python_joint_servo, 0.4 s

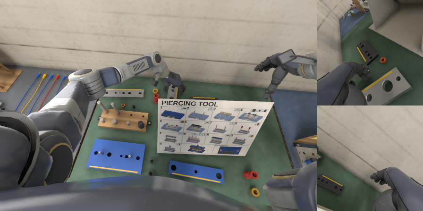R joints 70 64 -54 120 59 -101 27, 432 -301 325, 0 0 -100, 100 0 0, 96, tips 15 -12 123, 21 106 124, 4 106 125, -13 107 122, -28 104 102. L joints 11 61 -85 43 104 -57 -75, 546 -12 36, 0 0 -100, 4 100 0, 74, tips 15 -3 124, 23 -92 125, 6 -92 125, -10 -40 66, -21 -39 59. Torso joints 711. Base. Head 8 62. Camera 98 8 693, 46 7 -88, 14 -99 0
right.servo_j([1.224, 1.110, -0.940, 2.095, 1.023, -1.764, 0.472])
right.gripper.move(0.096)
right.move_thumb(0.015, -0.012, 0.123)
right.move_index(0.021, 0.106, 0.124)
right.move_middle(0.004, 0.106, 0.125)
right.move_ring(-0.013, 0.107, 0.122)
right.move_little(-0.028, 0.104, 0.102)
left.servo_j([0.191, 1.072, -1.482, 0.745, 1.818, -0.997, -1.308])
left.gripper.move(0.074)
left.move_thumb(0.015, -0.003, 0.124)
left.move_index(0.023, -0.092, 0.125)
left.move_middle(0.006, -0.092, 0.125)
left.move_ring(-0.010, -0.040, 0.066)
left.move_little(-0.021, -0.039, 0.059)
torso.move(0.711)
base.move(0.000, 0.000, 0.000)
head.move(0.139, 1.081)

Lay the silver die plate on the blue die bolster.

left.servo_j([0.156, 1.035, -1.456, 0.670, 1.823, -0.983, -1.370])
left.gripper.move(0.058)
left.move_thumb(0.015, -0.012, 0.124)
left.move_index(0.023, -0.084, 0.125)
left.move_middle(0.006, -0.084, 0.125)
left.move_little(-0.021, -0.039, 0.058)
